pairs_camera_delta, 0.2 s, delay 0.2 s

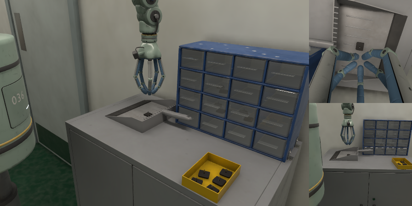R -21 -49 983, -1 92 38, -8 -38 92, 17, tips 0 -16 192, 14 -5 191, 8 11 191, -8 11 191, -14 -4 191. Camera 1337, 1 -92 -38

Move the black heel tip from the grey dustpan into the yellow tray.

position x=-4 y=+47 z=+8 grip=+1 thumb thumb_x=+0 thumb_y=+0 thumb_z=-1 index index_x=+1 index_y=-1 index_z=-1 middle middle_x=+0 middle_y=+1 middle_z=+0 ring ring_x=+0 ring_y=+1 ring_z=+0 little little_x=-1 little_y=-1 little_z=+0
